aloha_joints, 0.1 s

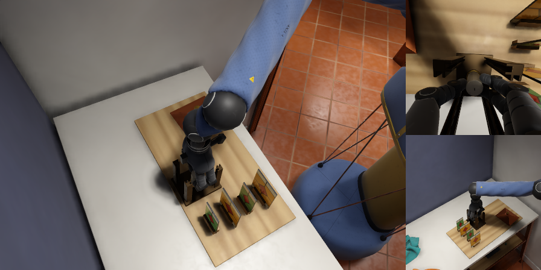R joints 112 -8 -120 70 -66 33 47, 836 227 83, -1 1 -100, -52 85 1, 24, tips 0 -24 176, 15 22 178, -15 22 178. Torso joints 599. Base. Camera 849 629 960, -3 -52 -85, -100 -4 5
[1.961, -0.143, -2.093, 1.214, -1.144, 0.569, 0.825, 0.16, 0.000, -0.024, 0.176, 0.015, 0.022, 0.178, -0.015, 0.022, 0.178, 0.599, 0.000, 0.000, 0.000]

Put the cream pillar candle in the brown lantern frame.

[1.954, -0.142, -2.093, 1.215, -1.141, 0.561, 0.827, 0.06, 0.000, -0.013, 0.173, 0.015, 0.013, 0.175, -0.015, 0.014, 0.175, 0.599, 0.000, 0.000, 0.000]
